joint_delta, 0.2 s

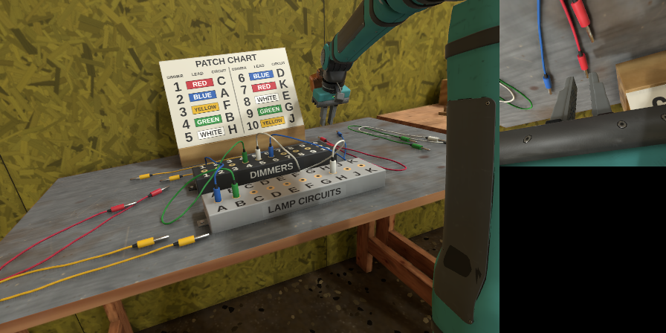R joints 31 5 102 4 53 -13, 679 -355 81, 32 -12 -94, 34 94 -1, 18. Camera 4 355 312, 81 -46 -36, -53 -84 -11

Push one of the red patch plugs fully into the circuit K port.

R501496511507474495510
